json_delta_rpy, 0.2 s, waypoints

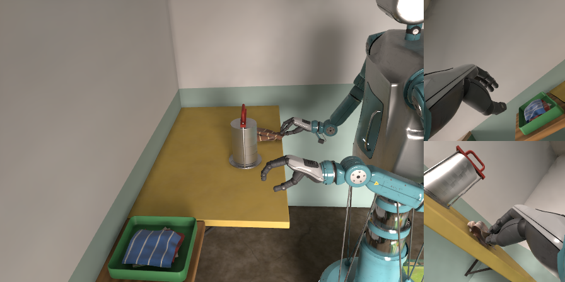R 374 -489 31, 82 -7 -57, 57 -5 82, 0, tips 15 38 126, 22 51 126, 4 51 127. L 435 260 273, 79 6 -62, -61 -4 -79, 40, tips 15 -19 124, 21 -74 125, 4 -75 125. Base. Camera 440 1079 865, 16 -86 -48, -99 -14 -8

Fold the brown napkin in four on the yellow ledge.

{"right": {"position": {"x": 2.0, "y": 0.3, "z": 20.0}, "rotation": {"roll": -0.2, "pitch": 1.0, "yaw": 0.0}, "grip": 0.01, "thumb": {"thumb_x": 2.0, "thumb_y": 22.0, "thumb_z": -8.0}, "index": {"index_x": -2.0, "index_y": -13.0, "index_z": -5.0}, "middle": {"middle_x": 0.0, "middle_y": -7.1, "middle_z": -4.1}}, "left": {"position": {"x": -0.2, "y": 0.0, "z": 0.0}, "rotation": {"roll": 0.0, "pitch": 0.1, "yaw": 0.0}, "thumb": {"thumb_x": 0.4, "thumb_y": -0.3, "thumb_z": 0.3}, "index": {"index_x": 0.0, "index_y": -0.5, "index_z": 0.5}, "middle": {"middle_x": -0.1, "middle_y": -0.5, "middle_z": 0.2}}, "base": {"forward": -0.6, "left": -0.6, "turn_left": 0.0}}
